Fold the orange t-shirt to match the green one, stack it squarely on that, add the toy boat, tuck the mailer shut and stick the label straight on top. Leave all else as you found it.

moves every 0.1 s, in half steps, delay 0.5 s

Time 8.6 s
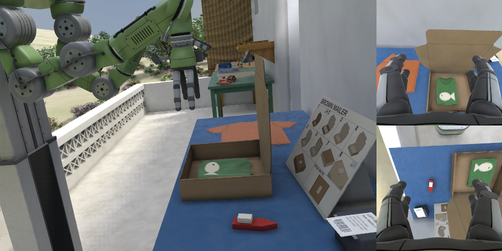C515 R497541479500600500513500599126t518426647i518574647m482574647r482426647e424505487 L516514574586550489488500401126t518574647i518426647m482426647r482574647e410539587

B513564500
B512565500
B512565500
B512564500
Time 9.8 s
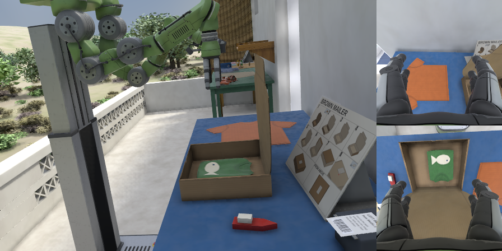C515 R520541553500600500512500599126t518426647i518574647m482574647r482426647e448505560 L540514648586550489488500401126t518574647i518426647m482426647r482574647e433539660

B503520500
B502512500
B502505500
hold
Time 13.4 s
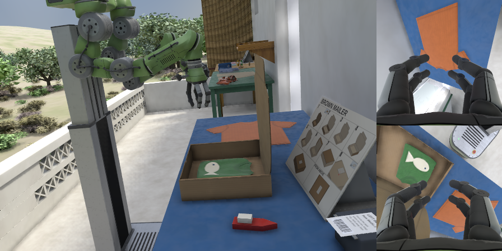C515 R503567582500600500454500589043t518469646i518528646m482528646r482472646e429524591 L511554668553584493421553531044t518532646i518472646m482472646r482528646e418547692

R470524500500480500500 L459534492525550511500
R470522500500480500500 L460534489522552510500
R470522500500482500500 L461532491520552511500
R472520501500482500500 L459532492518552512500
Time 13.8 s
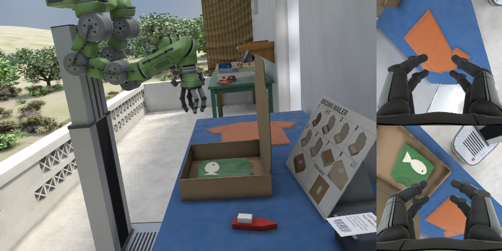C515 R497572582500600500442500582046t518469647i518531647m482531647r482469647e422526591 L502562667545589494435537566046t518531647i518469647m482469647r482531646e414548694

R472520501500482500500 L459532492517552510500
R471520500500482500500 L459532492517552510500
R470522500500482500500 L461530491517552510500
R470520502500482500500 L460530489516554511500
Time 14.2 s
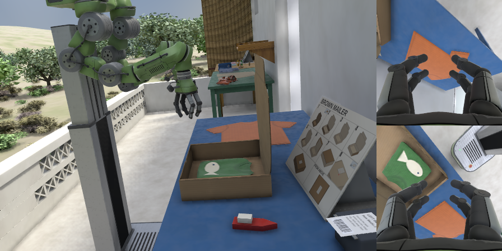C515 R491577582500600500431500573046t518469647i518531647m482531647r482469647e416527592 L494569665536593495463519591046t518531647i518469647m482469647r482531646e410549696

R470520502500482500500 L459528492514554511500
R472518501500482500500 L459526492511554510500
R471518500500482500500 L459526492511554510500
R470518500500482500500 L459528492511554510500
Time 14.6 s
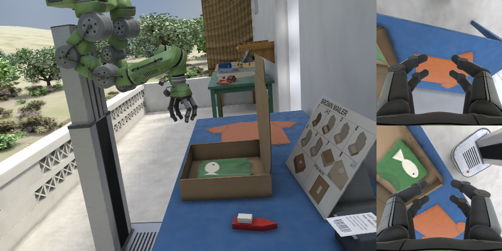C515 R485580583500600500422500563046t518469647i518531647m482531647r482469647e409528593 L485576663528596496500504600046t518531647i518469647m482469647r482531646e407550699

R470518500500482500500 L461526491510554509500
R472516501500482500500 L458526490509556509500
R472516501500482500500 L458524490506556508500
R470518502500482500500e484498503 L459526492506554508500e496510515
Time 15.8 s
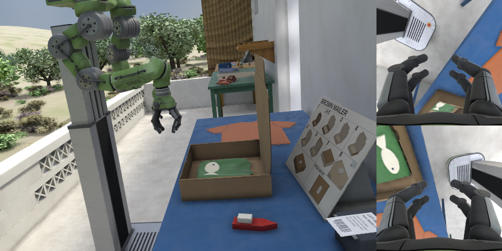C515 R467590583500600500404500528046t518469647i518531647m482531647r482469647e391530596 L460591658507600499592494538046t518531647i518469647m482469647r482531646e402551709

R498504501 L497504499501506502500
R500502500
hold
hold
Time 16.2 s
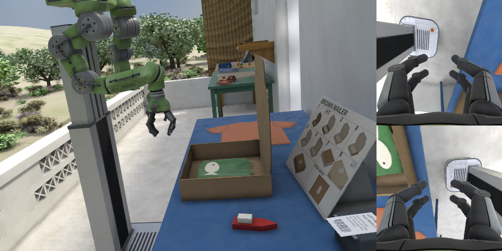C515 R461593584501600500401501514046t518469647i518531647m482531647r482469647e385533598 L450595656502600500600498495046t518531647i518469647m482469647r482531646e402551713

hold
R502502499
L502504499
hold
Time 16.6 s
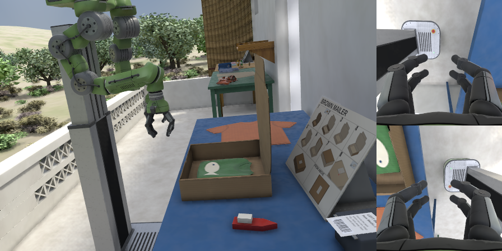C515 R460594584500600500401500512046t518469647i518531647m482531647r482469647e385533598 L449596656500600501599500487046t518531647i518469647m482469647r482531646e402552714

hold
hold
R501504502 B502502500
B507506500
B516513500
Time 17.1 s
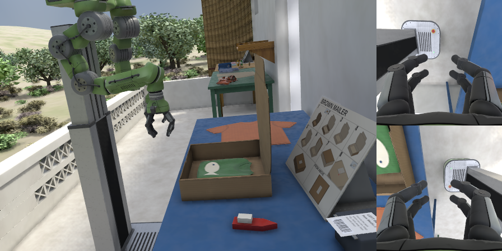C515 R460594583500600500401500512046t518469647i518531647m482531647r482469647e385533598 L449597656500600501599500488046t518531647i518469647m482469647r482531646e402552714

B524521501
R508502503498500501500 B532528501
B539533501
R504502505 B544537501
B547540501
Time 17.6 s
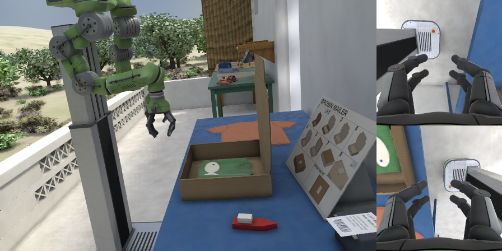C515 R462594585500600501401500512046t518469647i518531647m482531647r482469647e386534598 L450596656501600501599500488046t518531647i518469647m482469647r482531646e404552715

B550543501
B552544501
B552544501
B550543501
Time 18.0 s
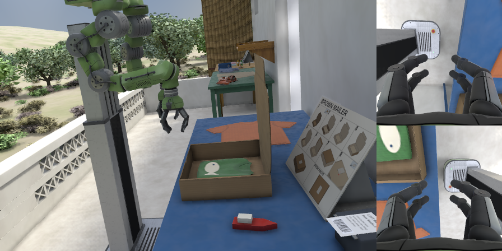C515 R478594595500600500401500512046t518469647i518531647m482531647r482469647e400534608 L467597667500600501599500488046t518531647i518469647m482469647r482531646e418552724

B548541501
B543537501
B537532501
B531527501
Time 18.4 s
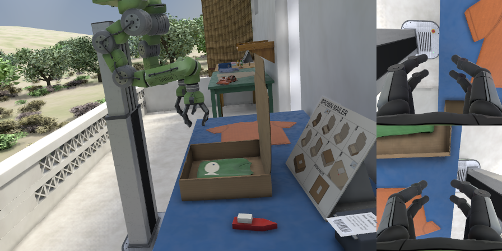C515 R502594611500600500401500512046t518469647i518531647m482531647r482469647e424534623 L490597683500600501599500488046t518531647i518469647m482469647r482531646e440552739

B524520500
B516513500
B507506500
hold
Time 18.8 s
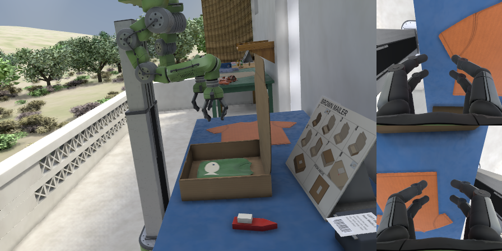C515 R522594625500600500401500511046t518469647i518531647m482531647r482469647e446534638 L510597697500600500599500488046t518531647i518469647m482469647r482531646e462552754

hold
R495504498 L495504498
R500516500e500514500 L500516500e500514500
R505534502e502532499 L503534503e500532500
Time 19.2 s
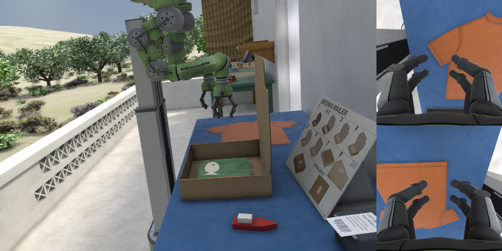C515 R534594633500600500401500511046t518469647i518531647m482531647r482469647e458534646 L522597705500600500599500489046t518531647i518469647m482469647r482531646e474552762

R503548503e502544499 L503548503e500544500
R500554500e500548500 L500554500e498546501
R497554499e500548500 L497554499e498546501
R497548499e500546500 L497548499e500546500
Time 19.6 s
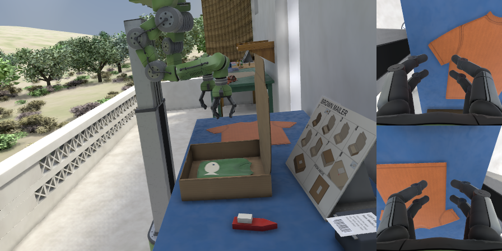C515 R533594632500600500401500511046t518469647i518531647m482531647r482469647e458534646 L521597704500600501599500489046t518531647i518469647m482469647r482531646e474552762

R500536500e500542500 L500536500e501544497
L502518499e501526497
hold
R500502500 L500502500
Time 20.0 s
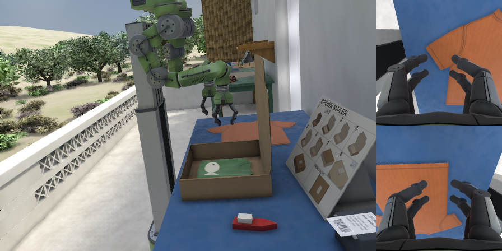C515 R534605633500600500401500511046t518469647i518531647m482531647r482469647e458542646 L522607705500600501599500489046t518531647i518469647m482469647r482531646e474560762

hold
hold
R500510500 L501508502500494500500
R500516500 L503514501500486500500
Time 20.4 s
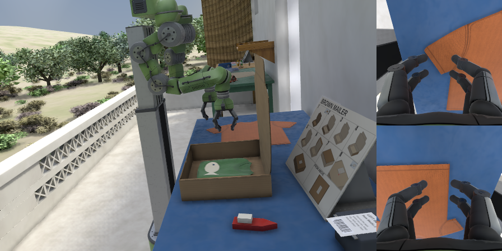C515 R534610633500600500401500511046t518469647i518531647m482531647r482469647e458550646 L522613704500600500599500489046t518531647i518469647m482469647r482531646e474568762

R502524499e502524499 L503522503500480500500e500500500
R503530501e502530499 L503526503500474500500e494502501
R503534501e502532499 L503528503500470500500e496500502
R502534499 L505528502500470500500
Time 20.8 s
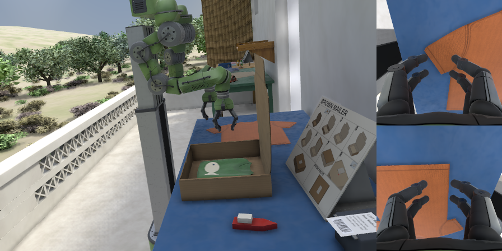C515 R534610633500600500401500511046t518469647i518531647m482531647r482469647e458550646 L522613704500600500599500489046t518531647i518469647m482469647r482531646e474568762

R504532498 L503528503498470501500
R502532499 L504528505499472498500
R502534499 L506528504499472498500
R503532501 L503528503500472500500
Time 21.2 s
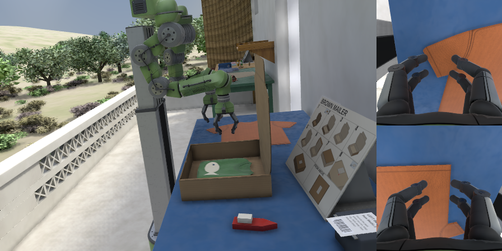C515 R534616633500600500401500511046t518469647i518531647m482531647r482469647e458554646 L522617705500600501600500505046t518531647i518469647m482469647r482531646e474568762

R503528501 L503524503500476500500
R502520499 L503516501500484500500
R500512500 L503510501500492500500
hold
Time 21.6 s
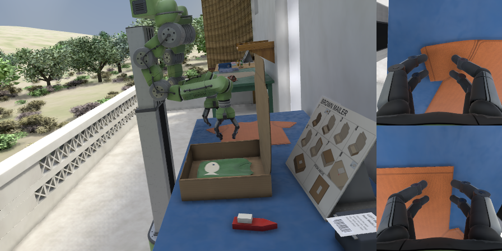C515 R535622632500600500401500511046t518469647i518531647m482531647r482469647e459558646 L523623706500600500596500527046t518531647i518469647m482469647r482531646e473568762

hold
hold
hold
hold
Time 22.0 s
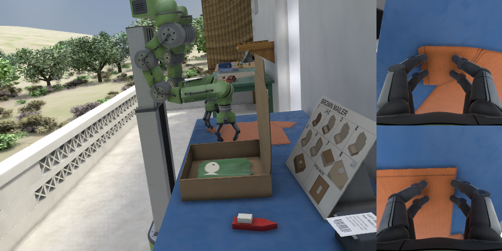C515 R535627633500600500401500511046t518469647i518531647m482531647r482469647e460559646 L524627706500600500591500541046t518531647i518469647m482469647r482531646e472569762

R502502499
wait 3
R497504499 L497504497
R497506497 L493506494
R493508494e495510502 L491508491e503498503
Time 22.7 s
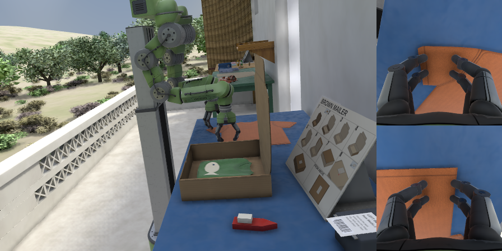C515 R535627632500600500401500511046t518469647i518531647m482531647r482469647e460560646 L524627706500600500591500541046t518531647i518469647m482469647r482531646e472569762

R491510495e494510505 L491510491e507500506
R493510494e495510502 L494510492
R494508496e497508503 L495508494e504504500
R497504497e498506501 L498504495
hold
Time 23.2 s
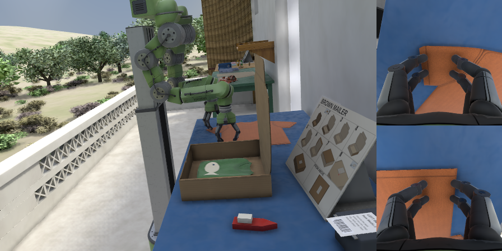C515 R535628632500600500401500511046t518469647i518531647m482531647r482469647e460560646 L523628705500600500591500541046t518531647i518469647m482469647r482531646e472569762

hold
hold
hold
hold
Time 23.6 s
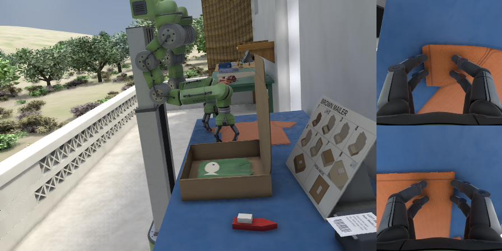C515 R533629631500600500401500511046t518469647i518531647m482531647r482469647e458562647 L522629704500600500591500541046t518531647i518469647m482469647r482531646e474569763

L501502502
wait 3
R500504500 L500504500
R500506500 L500506500
hold
hold
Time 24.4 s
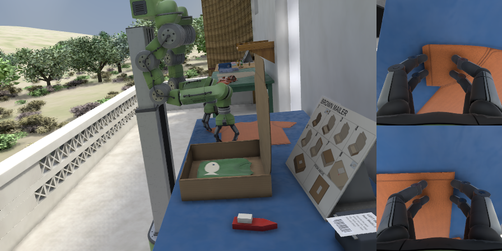C515 R533629631500600500401500511046t518469647i518531647m482531647r482469647e458562647 L522629704500600500591500541046t518531647i518469647m482469647r482531646e474569763

hold
R500504500 L500504500
R500506500 L500506500
hold
L500504500
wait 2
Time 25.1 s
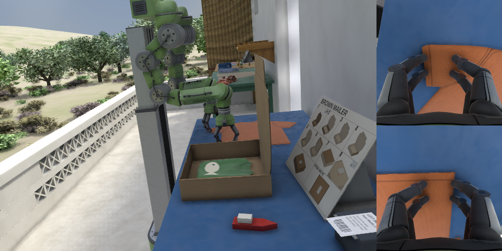C515 R533630631500600500401500511046t518469647i518531647m482531647r482469647e458562647 L522630704500600500591500541046t518531647i518469647m482469647r482531646e474569763

R500504500
R500506500
R500506500 Lt500499499
hold
Rr500499500
Rt500499499 Lr500501500
Rt500503499i500498500m500498500r500502500 Lt500499500i500502500m500502500r500499500
R502506499t500505500i500495500m500495500r500504500 L503506501t500496500i500505500m500505500r500496500
R504504500t500504500 L505506502
R506504499t500504500i500495500m500495500r500504500 L506506504500498500500t500496500i500505500m500505500r500495500
R506504499t500505500i500495500m500495500r500504500 L506506504t500496500i500505500m500505500r500496500
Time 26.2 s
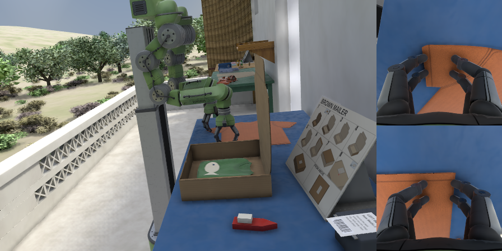C515 R533630631500600500401500511045t518469647i518531647m482531647r482470646e458562647 L522630704500600500591500541045t518530646i518469647m482469646r482531646e474569763

R506504499i500495500m500495500r500504500 L506506504i500505500m500505500r500496500
R506504499t500504500i500495500m500495500r500504500 L506506504t500496500i500505500m500505500r500496500
R506504499t500505500i500495500m500495500r500504500 L506506504i500504500m500504500r500496500
R506504499i500495500m500495500r500504500 L506506504t500497500i500504500m500504500r500496500
R506504499t500504500i500495500m500495500r500504501 L506506504t500497500i500504500m500504500r500496500
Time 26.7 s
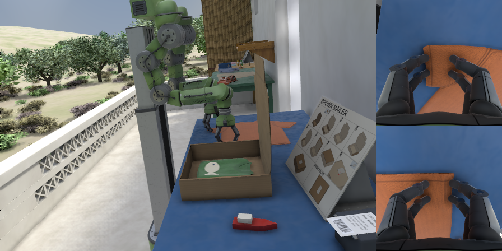C515 R534630631500600500401500511037t518474646i518526647m482527647r482473646e459563646 L523630704500600500591500542038t518527646i518473646m482473646r482527646e473569762

R506504499t500505500i500495500m500495500r500503501 L506506504t500497501i500504501m500504501r500496501
R506504499i500495500m500495500r500504500 L506506504t500497501i500504501m500504501r500497501
R506504499t500504500i500495500m500495500r500504500 L507506506t500496500i500504500m500504500r500496500
R506504499t500505500i500495500m500495500r500504500 L507506506t500495500i500505500m500505500r500495500
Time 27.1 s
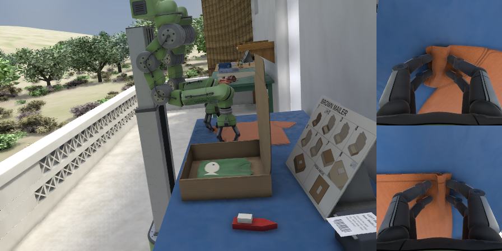C515 R536630631500600500401500511026t518479646i518521647m482521647r482478646e460563646 L524630704500600500591501542028t518522646i518478646m482478646r482522646e473570761

R508504499i500495500m500495500r500504500 L506506504t500495500i500505500m500505500r500495500
R506504499t500504500i500495500m500495500r500504500 L506506504t500496500i500505500m500505500r500496500
Rt500504500i500495500m500495500r500504501 Lt500496500i500505500m500505500r500495500
R502504499t500504500i500495500m500495500r500504501 Lt500496500i500505500m500505500r500495500
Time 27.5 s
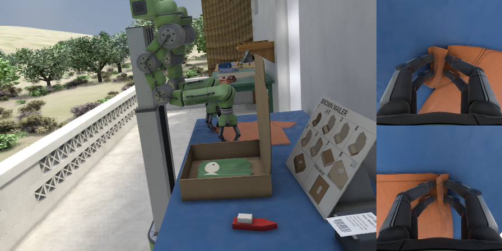C515 R537630631500600500401500511016t518484646i518516647m482516647r482482646e462563646 L525630705500600500591501542021t518518646i518482647m482482647r482518646e473570761

Rt500505500i500494499m500494499r500504500 Lt500496500i500505500m500505500
R500506500t500506500i500493499m500493499r500506500 Lt500495500i500505500m500505500r500495500
Rt500504499i500497499m500493499r500506499 Lt500495500i500505500m500506500r500494500
Rt500502499m500497499r500507500 Lt500494499i500506499m500507499
